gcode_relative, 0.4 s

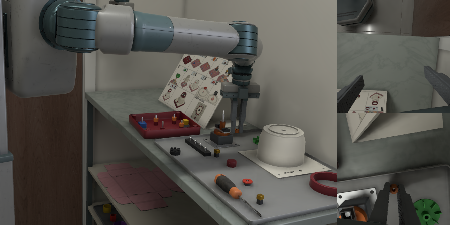R 735 -142 34, 1 0 -100, 88 -48 1, 16. L 596 447 266, 0 0 -100, 0 100 0, 128. Base. Camera -430 -1273 554, 58 76 -28, 81 -59 5

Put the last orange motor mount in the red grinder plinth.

T1 G91 G1 X-75.5 Y53.7 Z23.6 A0.0 B0.0 C0.0 S13.2
T2 G91 G1 X-0.4 Y-0.2 Z0.3
